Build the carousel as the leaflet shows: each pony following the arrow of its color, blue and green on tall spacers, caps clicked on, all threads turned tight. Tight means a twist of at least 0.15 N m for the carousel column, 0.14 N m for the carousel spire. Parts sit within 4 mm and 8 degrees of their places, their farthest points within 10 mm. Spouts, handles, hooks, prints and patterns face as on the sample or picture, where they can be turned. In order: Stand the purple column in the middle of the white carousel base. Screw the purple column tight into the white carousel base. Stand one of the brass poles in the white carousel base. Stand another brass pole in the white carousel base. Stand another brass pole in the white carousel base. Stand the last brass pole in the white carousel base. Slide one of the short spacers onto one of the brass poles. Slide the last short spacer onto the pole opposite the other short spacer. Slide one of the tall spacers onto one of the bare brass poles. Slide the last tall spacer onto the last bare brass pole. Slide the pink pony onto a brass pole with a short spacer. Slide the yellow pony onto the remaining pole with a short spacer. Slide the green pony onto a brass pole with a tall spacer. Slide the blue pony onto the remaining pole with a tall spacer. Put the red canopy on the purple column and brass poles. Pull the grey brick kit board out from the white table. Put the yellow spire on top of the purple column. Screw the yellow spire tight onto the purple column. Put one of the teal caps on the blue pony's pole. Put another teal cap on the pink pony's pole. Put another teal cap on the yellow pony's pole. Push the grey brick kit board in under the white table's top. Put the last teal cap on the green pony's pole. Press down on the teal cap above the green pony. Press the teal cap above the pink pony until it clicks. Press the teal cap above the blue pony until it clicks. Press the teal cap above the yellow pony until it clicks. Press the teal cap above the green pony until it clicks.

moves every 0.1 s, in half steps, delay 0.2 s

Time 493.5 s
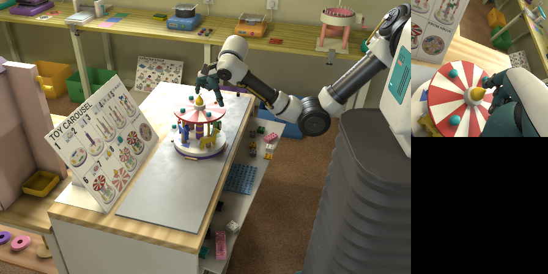C536 R501657519505600505431500573072t515488623i516605624m506543574r490540566l479539559e579652481

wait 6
R517502501502494499500t500504501i500492501
R533506507502486499500t500512501i500483501
R550512510502478499500t500512501i500484501
R559516513502474499500t500513500i500486500
R569524514502470499500t499512500i499486500
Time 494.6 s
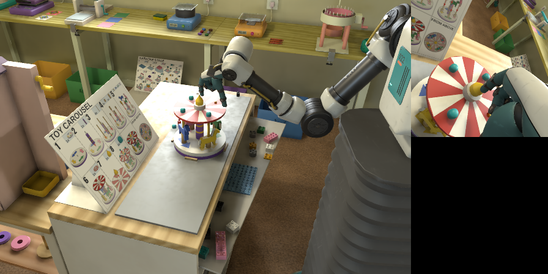C536 R507659521506600507425500566054t515498624i516590625m506543574r490540566l479539559e585656484

R574530513501468497500t499513500i499487500
R575538512501470497500t500513500i500488500
R574546510500472500500t500511500i500488500
R574556506498476501500t500510500i500490500
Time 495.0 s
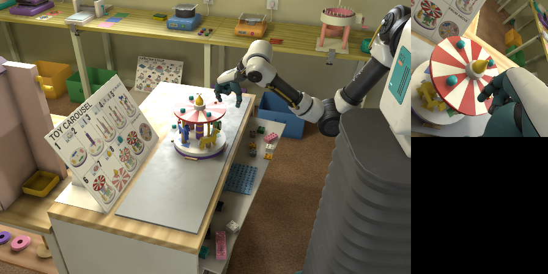C536 R521666524505599509412500548031t515513624i515575625m506543574r490540566l479539559e605662496

R572564503497480499500t500509500i500496500
R566570501497484499500t500510500i500496500
R559574499496486501500t500501500i500496500
R555576497497490502500t501504499i501491498m500500497r500500498l500501498
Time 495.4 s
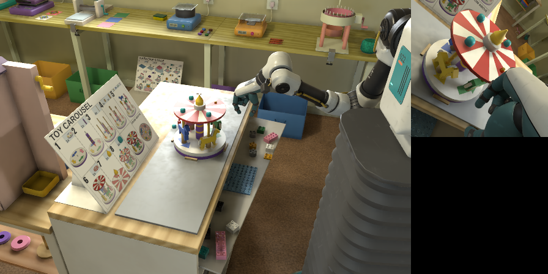C536 R536679525504600509406501534015t515524624i515566625m506543574r490540566l479539559e632660510

R555578497497492502500t500501500i500499500m500501500r500500501l500500501
R555578497498492501500t501507499i501497499m500500499r500500499l500500499
R554578498496490501500t500502500i499504501m500500502r500500501l500500501
R554578498496490501500t500502500i500499500m500500501
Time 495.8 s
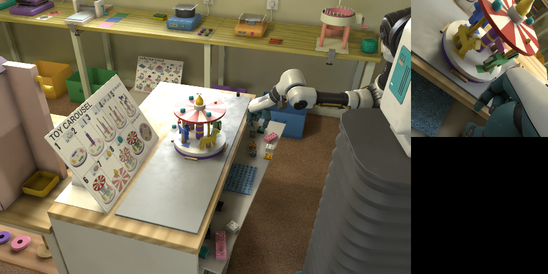C536 R548696525502600507404500527010t515528624i516562625m506544573r490540566l479539559e651654514

R554578498496492501500i499503501
R555578497497492502500
R553576496497492502500
R551576497498492501500
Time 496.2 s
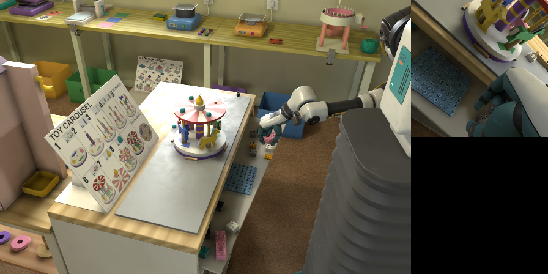C536 R560713525501600503402500521009t515530624i515563625m506544574r490540566l478539559e662650512

R551576497497492499500
R549572498497492499500
R544564497496492501500
R534550497498494501500
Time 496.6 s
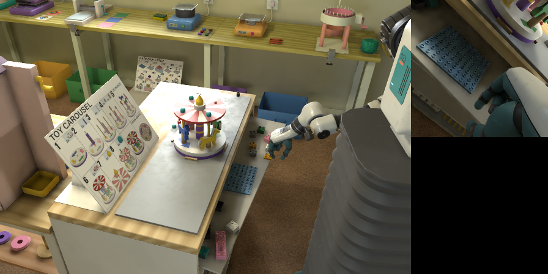C536 R571729524501600502401500515009t515530624i515564626m506544574r490540566l478539559e667649508

R525536498498496501500
R513518498
hold
hold
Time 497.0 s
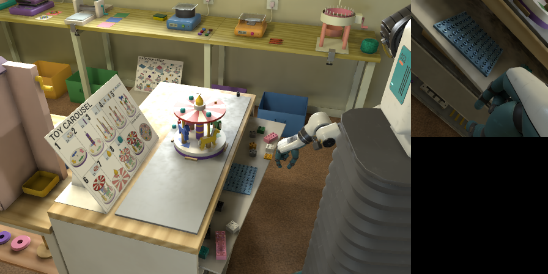C536 R577737524500600500401500512009t515530624i515564626m506544574r490540566l478539559e668649506

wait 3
R494496499
R493496500
R494498499
hold
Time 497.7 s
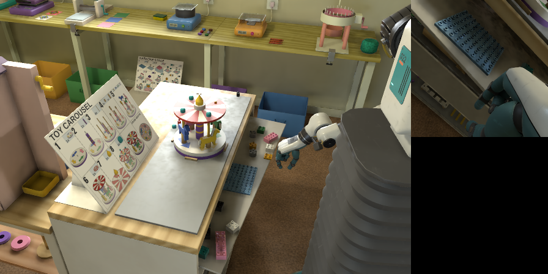C536 R577737524500600500401500512009t515530624i515564626m506544574r490540566l478539559e668649506

hold
hold
R499504498e499506503
R499518498e499520503
R499536498e498536501
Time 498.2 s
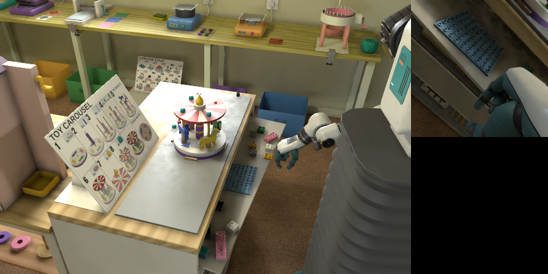C536 R576738524500600500401500512009t515530624i515564626m506544574r490540566l478539559e667650506

R499548498e496546501
R499550498e496546501
R500544500e498542504
R499538498e501540504
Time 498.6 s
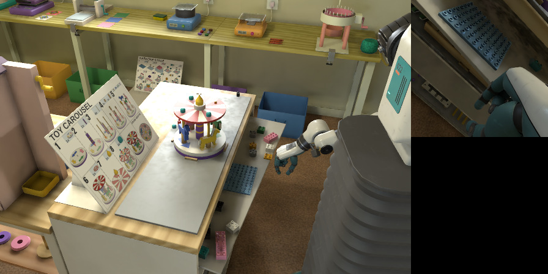C536 R576748524500600500401500512009t515530624i515564626m506544574r490540566l478539559e667659505

R499538498e501540504
R499534498e503538508
R497516499e503526512
hold
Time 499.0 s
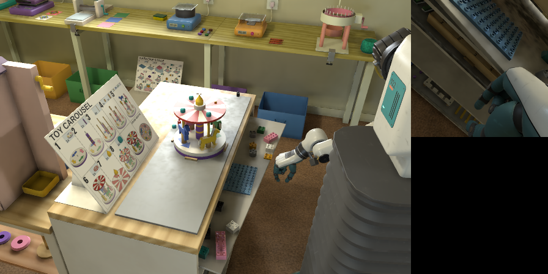C536 R576757524500600500401500512009t515530624i515564626m506544574r490540566l478539559e667667505

hold
hold
hold
hold
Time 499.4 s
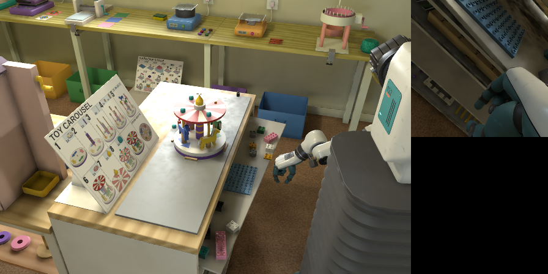C536 R576757524500600500401500512009t515530624i515564626m506544574r490540566l478539559e667668507

R479502504
R462502508502498499500
R456500510
R462500508
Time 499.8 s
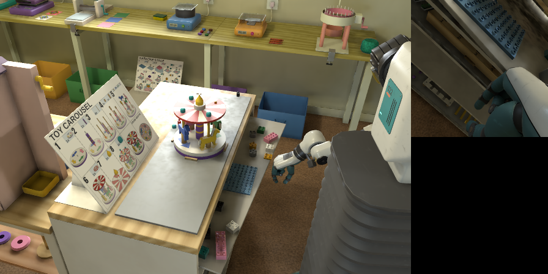C536 R573757525500600500401500511009t515530624i515564626m506544574r490540566l478539559e664670507

R467500508
R467498508
R462496508
R461498510m500501502
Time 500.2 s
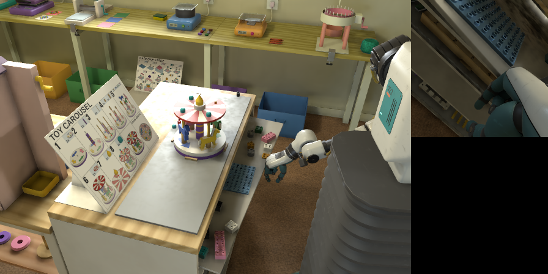C536 R567758527499600500401499511008t515530624i515564626m506543573r490540566l478539559e659673507

R460498508
R462496508m499501502
R464496507
R467496508
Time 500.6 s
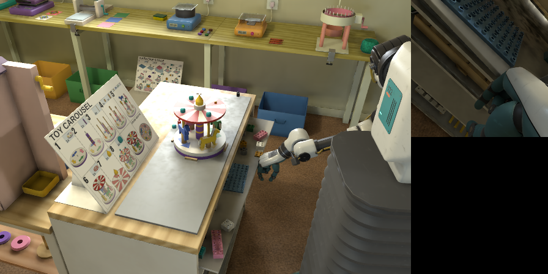C536 R559758529500600500401500511009t515530624i515564626m506543574r490540566l478539559e653675508

R466496506m500502501
R464496507
R462496508
R462496508
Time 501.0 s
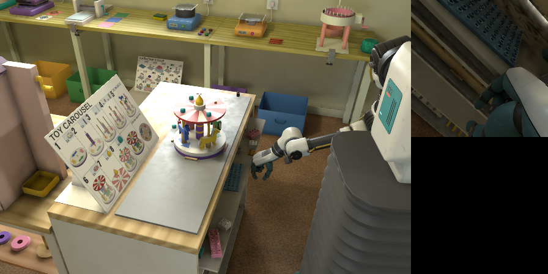C536 R553758531500600500401500511009t515530624i515564626m506544574r490540566l478539559e647677508

R461496507
R465496505
R475496502
Rm500501502
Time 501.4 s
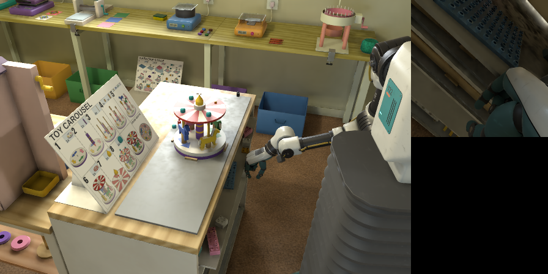C536 R547758533500600500401500511009t515530624i515564626m506544574r490540566l478539559e641679508

hold
hold
hold
Rm499501501
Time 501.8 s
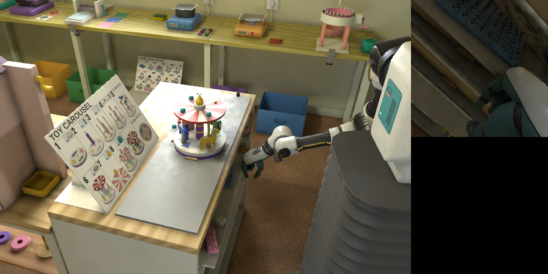C536 R546758533500600500401500511009t515530624i515564626m506544575r490540566l478539559e640679508

R508496494
R529496490
R546498486m500499499
R549496484
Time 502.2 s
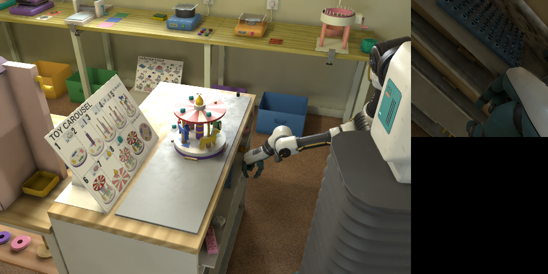C536 R548758532500600500401500511010t515530624i515564626m506545576r490540566l478539559e642679508

R537498487
hold
hold
R499498498
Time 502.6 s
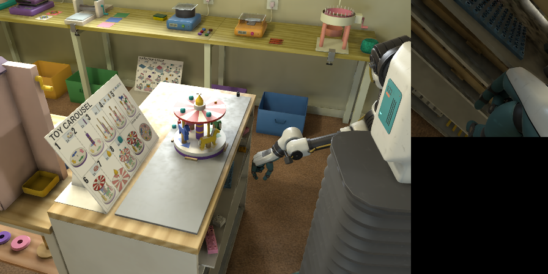C536 R556758530500600500401500511009t515530624i515564626m506544575r490540566l478539559e649677508

hold
B501504500
B504516501
B508532501
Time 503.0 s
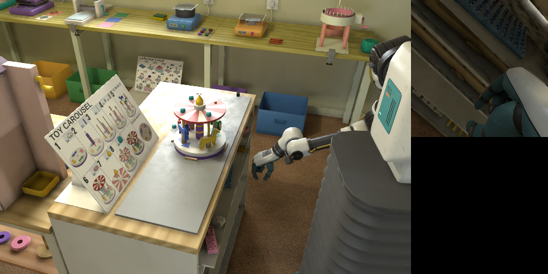C536 R556758530500600500401500511009t515530624i515564626m506544575r490540566l478539559e649677507

B512545502
B514551502
B514549502
B511540501
